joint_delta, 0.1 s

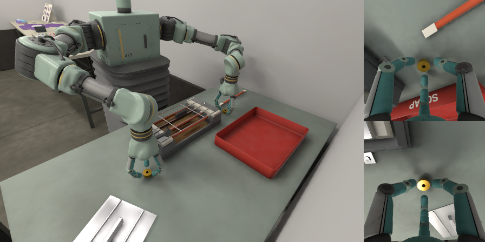R joints 97 33 -117 79 -102 81 -132, 578 -233 32, 0 1 -100, 88 -48 0, 39, tips 0 -28 146, 23 13 146, -24 14 146. L joints 70 53 -77 108 -138 110 113, 466 289 27, 0 0 -100, -10 99 0, 45, tips 0 31 147, 27 -16 147, -26 -15 147. Torso joints 340. Base. Camera 963 -407 525, -63 52 -58, 62 79 3

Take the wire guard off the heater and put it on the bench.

R548500510547500544627490t500505498i494497498m507496498 L525514504517514526490501t500500500i500499500m500500500 B500500500
